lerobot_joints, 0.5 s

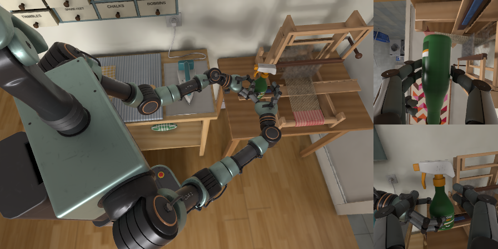R joints 27 -4 65 84 -52 6, 702 -13 1117, 60 80 -1, 80 -60 -5, 67, tips 0 -43 145, 12 41 146, -12 42 147. L joints 28 -9 59 -132 36 27, 737 32 1011, 75 -55 -37, 59 81 0, 44, tips 0 32 145, 12 -30 146, -12 -30 147. Torso joints 862. Camera 150 -283 1866, 22 36 -91, 84 -55 -2
{"right_j1.pos": 27.0, "right_j2.pos": -4.4, "right_j3.pos": 65.1, "right_j4.pos": 83.9, "right_j5.pos": -51.6, "right_j6.pos": 6.0, "right_grip.pos": 53, "right_thumb_x.pos": 0.0, "right_thumb_y.pos": -42.9, "right_thumb_z.pos": 145.0, "right_index_x.pos": 11.5, "right_index_y.pos": 41.4, "right_index_z.pos": 146.5, "right_middle_x.pos": -11.5, "right_middle_y.pos": 41.9, "right_middle_z.pos": 146.6, "left_j1.pos": 27.8, "left_j2.pos": -8.8, "left_j3.pos": 59.0, "left_j4.pos": -131.7, "left_j5.pos": 35.7, "left_j6.pos": 26.7, "left_grip.pos": 35, "left_thumb_x.pos": 0.0, "left_thumb_y.pos": 31.8, "left_thumb_z.pos": 145.2, "left_index_x.pos": 11.5, "left_index_y.pos": -29.8, "left_index_z.pos": 146.2, "left_middle_x.pos": -11.5, "left_middle_y.pos": -29.7, "left_middle_z.pos": 146.5, "t1.pos": 862.0}

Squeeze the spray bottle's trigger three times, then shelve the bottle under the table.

{"right_j1.pos": 18.2, "right_j2.pos": 6.5, "right_j3.pos": 86.5, "right_j4.pos": 90.1, "right_j5.pos": -53.9, "right_j6.pos": 19.0, "right_grip.pos": 53, "right_thumb_x.pos": 0.0, "right_thumb_y.pos": -42.5, "right_thumb_z.pos": 145.0, "right_index_x.pos": 11.5, "right_index_y.pos": 41.0, "right_index_z.pos": 146.5, "right_middle_x.pos": -11.5, "right_middle_y.pos": 41.7, "right_middle_z.pos": 146.6, "left_j1.pos": 10.5, "left_j2.pos": -7.9, "left_j3.pos": 80.2, "left_j4.pos": -131.6, "left_j5.pos": 42.3, "left_j6.pos": 27.2, "left_grip.pos": 23, "left_thumb_x.pos": 0.0, "left_thumb_y.pos": 8.3, "left_thumb_z.pos": 138.0, "left_index_x.pos": 11.5, "left_index_y.pos": -10.2, "left_index_z.pos": 140.5, "left_middle_x.pos": -11.5, "left_middle_y.pos": -9.3, "left_middle_z.pos": 140.6, "t1.pos": 862.1}
